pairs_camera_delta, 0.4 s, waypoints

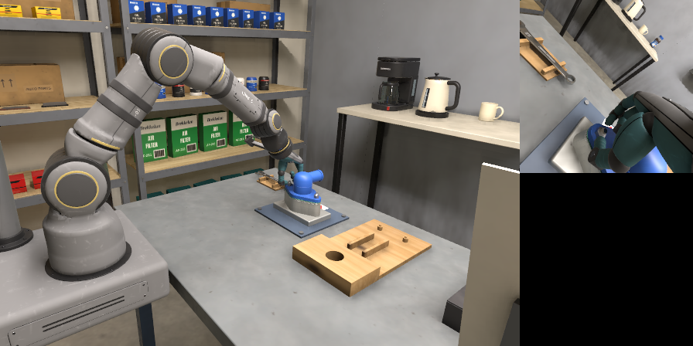R 85 32 1008, -3 94 34, 80 -19 58, 11, tips 15 23 91, 15 56 92, 5 37 62. Base. Camera 1266, 2 -94 -34

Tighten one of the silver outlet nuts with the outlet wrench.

position x=-11 y=-26 z=+46 rotation rx=+0.9 ry=+0.7 rz=-1.9 grip=+3 thumb thumb_x=+0 thumb_y=-2 thumb_z=+0 index index_x=+0 index_y=+2 index_z=+0 middle middle_x=+0 middle_y=+0 middle_z=+0
